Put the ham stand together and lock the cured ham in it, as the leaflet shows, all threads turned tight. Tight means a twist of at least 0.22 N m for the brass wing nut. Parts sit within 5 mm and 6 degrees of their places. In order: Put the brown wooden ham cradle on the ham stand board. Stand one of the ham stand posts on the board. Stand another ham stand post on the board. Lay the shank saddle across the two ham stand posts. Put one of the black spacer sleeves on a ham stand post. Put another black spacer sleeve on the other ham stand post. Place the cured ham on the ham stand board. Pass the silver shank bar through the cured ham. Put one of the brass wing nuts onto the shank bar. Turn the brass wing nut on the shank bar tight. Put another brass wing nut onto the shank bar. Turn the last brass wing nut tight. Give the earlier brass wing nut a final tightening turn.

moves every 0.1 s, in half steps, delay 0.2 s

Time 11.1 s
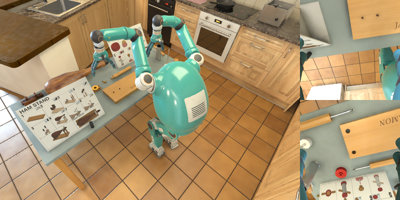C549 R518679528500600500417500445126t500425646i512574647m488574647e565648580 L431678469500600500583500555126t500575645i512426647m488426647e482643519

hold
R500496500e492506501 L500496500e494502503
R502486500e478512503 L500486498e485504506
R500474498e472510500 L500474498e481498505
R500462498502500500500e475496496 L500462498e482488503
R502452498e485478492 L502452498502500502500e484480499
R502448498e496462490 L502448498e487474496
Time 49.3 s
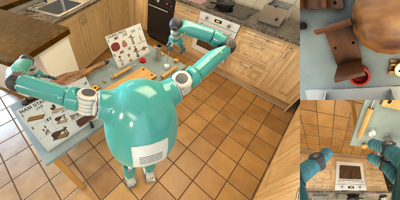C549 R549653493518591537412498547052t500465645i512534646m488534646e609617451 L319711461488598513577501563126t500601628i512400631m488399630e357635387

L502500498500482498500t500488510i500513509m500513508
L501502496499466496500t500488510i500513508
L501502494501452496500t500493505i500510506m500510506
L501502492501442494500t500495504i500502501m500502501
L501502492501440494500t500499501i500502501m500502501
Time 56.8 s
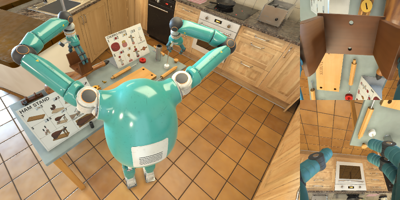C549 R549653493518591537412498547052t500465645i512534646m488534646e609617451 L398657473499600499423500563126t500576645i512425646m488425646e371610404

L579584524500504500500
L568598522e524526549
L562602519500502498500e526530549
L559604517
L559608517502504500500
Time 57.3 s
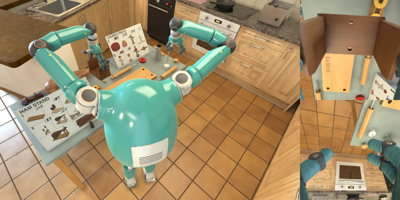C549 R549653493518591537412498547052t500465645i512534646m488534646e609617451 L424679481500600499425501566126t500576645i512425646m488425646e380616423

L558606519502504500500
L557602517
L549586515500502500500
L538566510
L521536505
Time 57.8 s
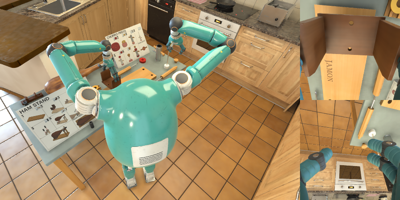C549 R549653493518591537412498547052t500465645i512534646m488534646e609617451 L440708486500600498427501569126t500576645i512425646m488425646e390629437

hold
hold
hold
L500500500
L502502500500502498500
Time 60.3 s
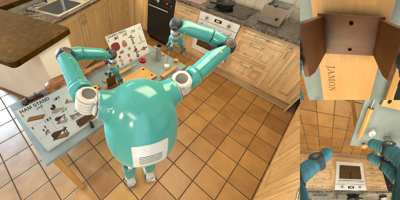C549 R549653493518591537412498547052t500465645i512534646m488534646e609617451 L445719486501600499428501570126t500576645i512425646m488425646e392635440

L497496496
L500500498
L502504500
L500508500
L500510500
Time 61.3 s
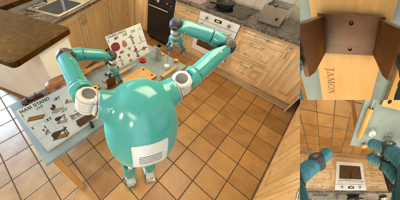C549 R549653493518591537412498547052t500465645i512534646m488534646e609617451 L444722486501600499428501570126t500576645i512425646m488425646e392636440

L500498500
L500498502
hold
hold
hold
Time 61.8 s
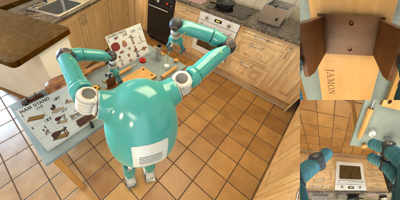C549 R549653493518591537412498547052t500465645i512534646m488534646e609617451 L444722486500600499428501570126t500576645i512425646m488425646e392636440

hold
L500502500t500481506i500514505m500515505
Lt500492503i500506502m500506502
R500500500 Lt500501500i500499500m500499500
Lt500502500i500498499m500498499
Lt500502499i500498499m500498499
Lt500502498i500497498m500497498
Lt500509494i500491494m500491494
hold
Lt500506497i500496497m500496497
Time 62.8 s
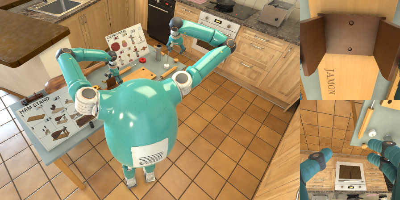C549 R549653493518591537412498547052t500465645i512534646m488534646e609617451 L444722486501600499428501570126t500580643i512421644m488421644e392636440

Lt500501499
hold
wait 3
L500474500
L500450500
L500442500
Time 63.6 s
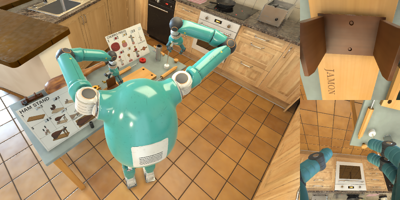C549 R549653493518591537412498547052t500465645i512534646m488534646e609617451 L444722486501600498428501570126t500586639i512415640m488415640e391635439

L500450500
L500468500
hold
L500500500
hold
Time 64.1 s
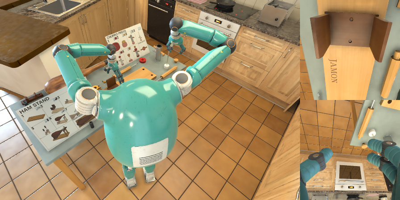C549 R549653493518591537412498547052t500465645i512534646m488534646e609617451 L444709486501600499428501570126t500586639i512415640m488415640e391630438

hold
Lt500498501i500502501m500502501
Lt500495504i500505504m500505504
Lt500491506i500509506m500509506
Lt500491506i500509506m500509506
Li500507504m500507504
hold
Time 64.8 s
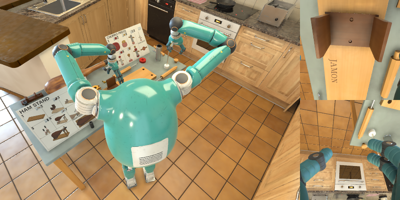C549 R549653493518591537412498547052t500465645i512534646m488534646e609617451 L444709486501600499428501570126t500579644i512422645m488422645e391630438

hold
Lt500499500
L502500502502498498500t500495500i500505500m500505500
L522500509507492495500t500488500i500513500m500513500
L546500519515484490500t500489500
L569498528522476484500t500490500i500511500m500511500
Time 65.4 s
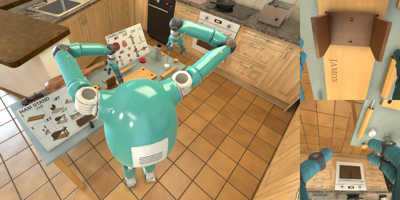C549 R549653493518591537412498547052t500465645i512534646m488534646e609617451 L445709486501600499428501569126t500574646i512427647m488427647e391630437

L580504532527470482500t500493500i500511500m500511500
L578528530526472484500t500494500i500511500m500512500
L563552527522478486500t500495500i500511500m500511500
L545560517517484489500t500494500i500511500m500511500
L530552511511490492500t500493499i500512500m500512500
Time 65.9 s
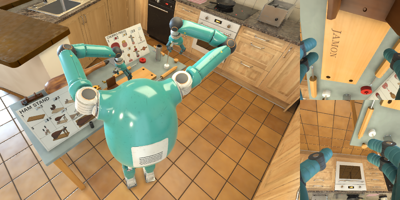C549 R549653493518591537412498547052t500465645i512534646m488534646e609617451 L464713495513597522414500550093t500558646i512447647m488448647e398634443

L515530506505494495500t500492499i500512500m500512500
Lt500491500i500511500m500510500
L498502500502500500500t500491500i500505500m500505500
Lt500491500i500504500m500504500
Lt500491500
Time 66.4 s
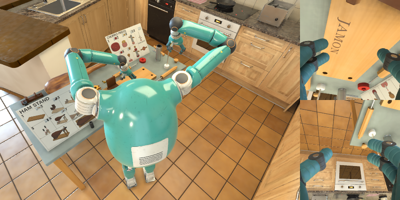C549 R549653493518591537412498547052t500465645i512534646m488534646e609617451 L470722497516594530410501544066t500547646i512464647m488463647e400638445

Lt500499500i500503500m500503500
Lt500493499i500508499m500507499
Lt500497500i500502500m500502500
Lt500490499i500506499m500506499 B502497498
Lt500499500i500496500m500497500 B506492494
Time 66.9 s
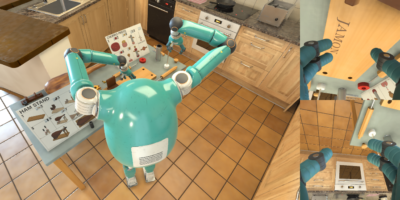C549 R549653493518591537412498547052t500465645i512534646m488534646e609617451 L470722497516594530410501544051t500537645i512469647m488469646e400639445

L502500502 B510487489
Le504492501 B514481485
B517476481
B520472478
Lm500499500 B523469475
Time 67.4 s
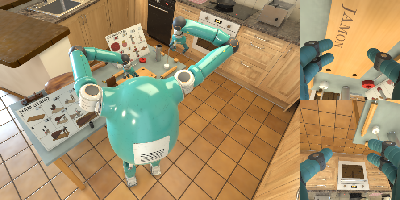C549 R556653496519591537413498550052t500465645i512534646m488534646e615617453 L477722503517594530412501547050t500535645i512467646m488467646e406638453

B524466473
B525465472
B526464472
B526464472
B525464472
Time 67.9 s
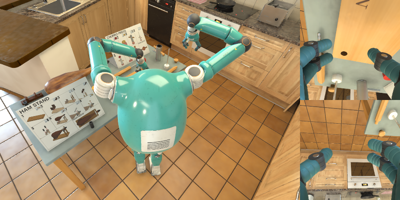C549 R581653507523591535419498558052t500465645i512534646m488534646e635617457 L502722521520594528417501555051t500535645i512466646m488466646e427637478

B524466473
B523469475
B520473478
B517477481
B514481485
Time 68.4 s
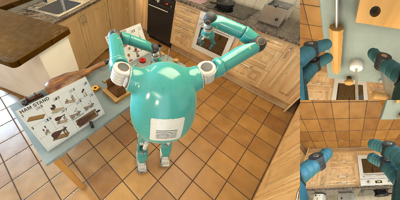C549 R608653515526591532425498566052t500465645i512534646m488534646e656617460 L532722538522594526423501564051t500535645i512466646m488466646e452637503

B510486489
B506492493
hold
hold
hold
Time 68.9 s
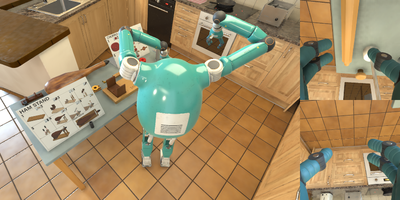C549 R622653518527591531429498570052t500465645i512534646m488534646e667617461 L547722545523594525426501568051t500535645i512466646m488466646e465637514

hold
hold
L496526503
L492546503500498502500
L494534501
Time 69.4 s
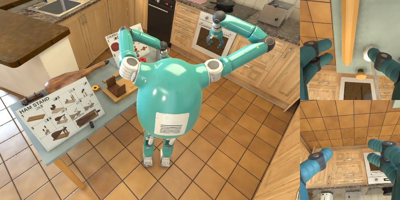C549 R622653518528591531429498570052t500465645i512534646m488534646e667617461 L547723545524594525427501568051t500535645i512466646m488466646e465639514

hold
hold
L500500500
L502504502
L511514506500502500500
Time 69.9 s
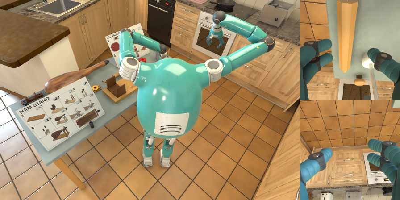C549 R622653518528591531429498570052t500465645i512534646m488534646e667617461 L546728545523594525426500567051t500535645i512466646m488466646e466641514

L520528511
L527542514
L529550518502502500500
L523548517
L514540512
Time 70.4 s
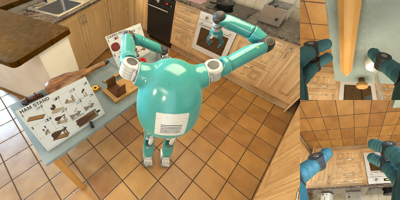C549 R621653518528591531429498570052t500465645i512534646m488534646e667617461 L549734547523594525427500568051t500535645i512466646m488466646e470646515

L507528507e516516499
L505518503
L502508502
hold
hold
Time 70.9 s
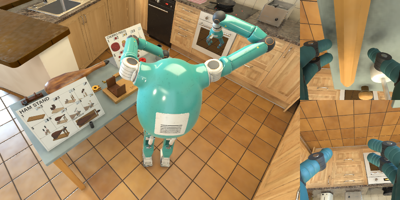C549 R621653518528591531429498570052t500465645i512534646m488534646e667617461 L553744550523594525427500568051t500535645i512466646m488466646e476653515

hold
hold
L502502502t500496500i500504500m500504500
L503506504498500500500t500495500i500505500m500505500
hold
Lt500496500i500505500m500505500
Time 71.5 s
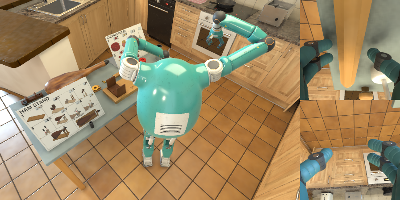C549 R621653518528591531429498570052t500465645i512534646m488534646e667617461 L553744550523594525427500568048t500533645i512468646m488468646e476654515

Lt500495500i500505500m500505500
Li500505500
Lt500496500i500505500m500504500
Lt500496500i500505500m500504500
Lt500496500i500501500m500504500
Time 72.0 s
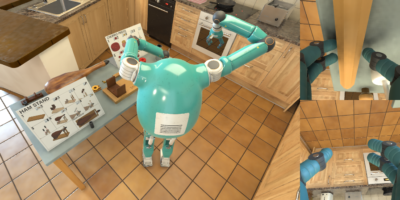C549 R621653518528591531429498570052t500465645i512534646m488534646e667617461 L554745551523594525427500568034t500526645i512475647m488475646e477655515

Lt500496500i500499500m500505500
Lt500493498i500506499m500505499
Lt500484494i500514496m500512496
Lt500477490i500519493m500518493
L500492500i500517494
L500480500t500477491i500518494m500519494
L500458500t500478491
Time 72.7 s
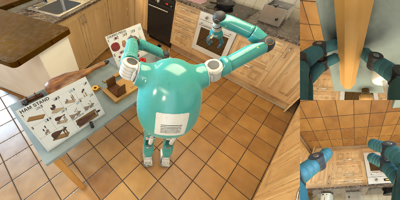C549 R621653518528591531429498570052t500465645i512534646m488534646e667617461 L553745551523594524427500569027t500522645i512478646m488478646e477654515

L498442500501504504500
L490428502501516520500
L485420504500526538500
L483420505499534547500
L481424505498538551500
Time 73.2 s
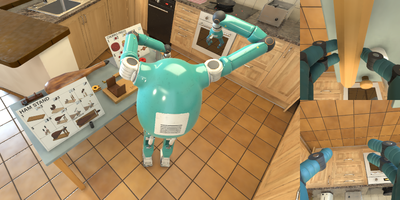C549 R621653518528591531429498570052t500465645i512534646m488534646e667617461 L551728551511597523435489576027t500522645i512478646m488478647e479642515

L477428506499538555500
L477432506499538555500
L477432506498538553500
L473436506500538553500
L459458508500536555500
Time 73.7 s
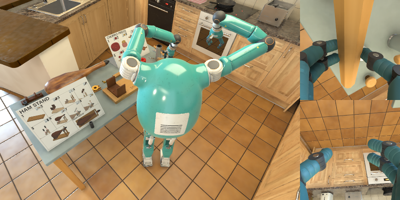C549 R621653518528591531429498570052t500465645i512534646m488534646e667617461 L544709552472593525477469592027t500522645i512478646m488478647e494630512

L445482509500536555500
L435496512500536553500
L429502513498538553500e511490494
L427504513498538553500
L427504513500536553500
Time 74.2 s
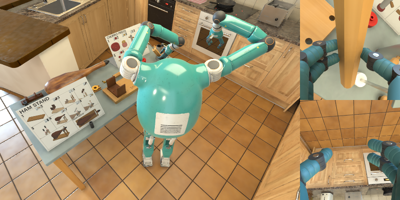C549 R621653518528591531429498570052t500465645i512534646m488534646e667617461 L530703555443573538521469593027t500522645i512478646m488478647e500626510

L427504513500536553500
L429502511500536551500
L441502509499530543500
L455502507499524535500
L474502504499514520500
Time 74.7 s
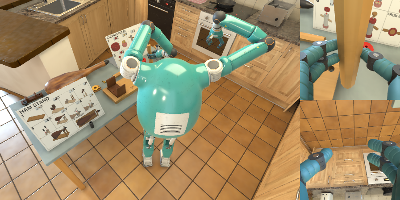C549 R621653518528591531429498570052t500465645i512534646m488534646e667617461 L510703559431541560562491578027t500522645i512478646m488478647e501624509

hold
hold
hold
L485502492
L472506486
L469512485
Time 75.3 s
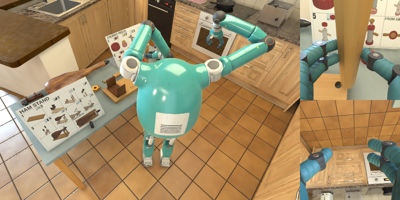C549 R622653518528591531429498570052t500465645i512534646m488534646e667617461 L505703560432533565569500572027t500522645i512478646m488478646e500624509

L476516488
L487516494
L496514499
hold
hold
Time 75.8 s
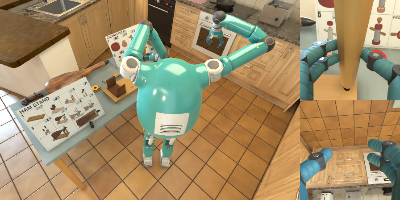C549 R621653518528591531429498570052t500465645i512534646m488534646e667617461 L499706557432533565569500572027t500522645i512478646m488478647e498625510

hold
L502500498
L502500498498502500500
L502504500
L500508500500502500500
